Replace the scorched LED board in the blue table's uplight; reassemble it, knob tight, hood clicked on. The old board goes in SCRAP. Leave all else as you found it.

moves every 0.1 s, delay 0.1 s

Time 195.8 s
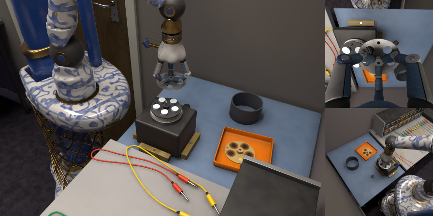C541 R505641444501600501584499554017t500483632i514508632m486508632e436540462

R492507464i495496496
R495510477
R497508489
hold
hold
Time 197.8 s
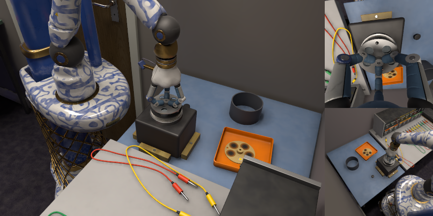C541 R502650429501600500590500544016t500483631i514508632m486507632e442541460

hold
hold
Rm505497497
R500500500t500502499i497498499m502498499
Rt500499500i499500500m501500500
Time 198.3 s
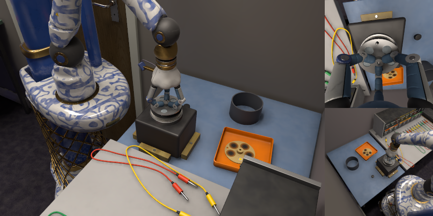C541 R502651430501600500590500544016t500483631i514508632m486507632e442541459

Ri501501500m499500500
Rt500498500i502501500m499501500
Rt500498500i502501500m498501500
Rt500497500i503502500m497502500
Rt500493500i507504500m493504500
Ri506504500
Rt500496501
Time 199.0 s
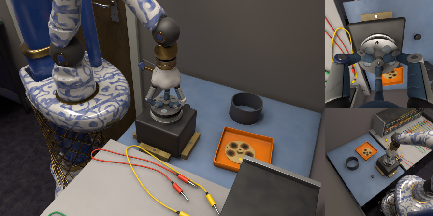C541 R502651430501600500590500544029t500477632i520511632m481510632e442541459

Rm498502501
hold
hold
R500494500
R500484500
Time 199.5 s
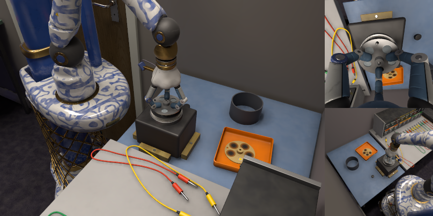C541 R502650429501600500590500544036t500474633i523513632m478513633e441541460

R505479510500495500500
R513479526500487500500
R521486538500482500500
R524494544500479500500
R525501547500478500500
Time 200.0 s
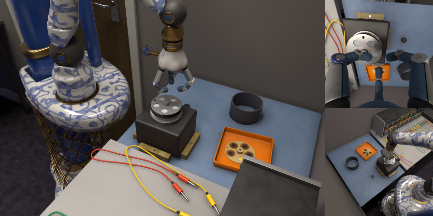C541 R509642444501600499577500564036t500474633i523513632m478513633e440541463

R525506547501478500500
R523516544501478500500
R519528536501478500500
R514540528500478500500
R510548519500478499500
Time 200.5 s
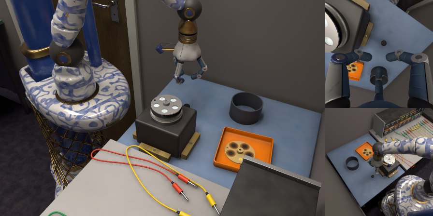C541 R520653465500600499545501589036t500474633i523513632m478513633e453545466

R506552511501478499500
R503552505501478499500e531518500
R501545502500480499500e527517500
R499533500500485499500e520513498
R498520499500490500500
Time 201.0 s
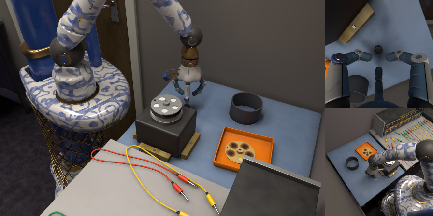C541 R522677469500600500510500599036t500474633i523513632m478513633e468554466

hold
R500501500
hold
hold
R500504499
R500510498
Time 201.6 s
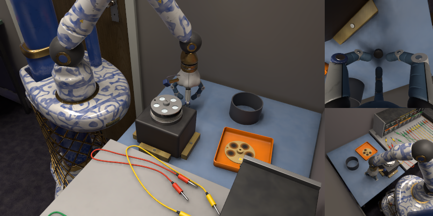C541 R522679469500600500506500600036t500474633i523513632m478513633e470555466

R500516498
R499519499
R499518500
R500514500
R500508500
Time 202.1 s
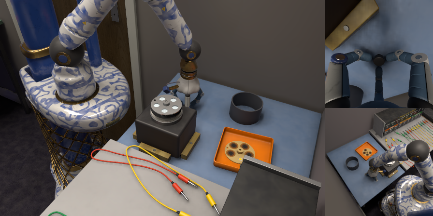C541 R522688468500600500506500600036t500474633i523513632m478513633e475559466

hold
hold
hold
Rt500504500i498499501m503498500
Rt500506500i496498501m504497500
Rm505497500
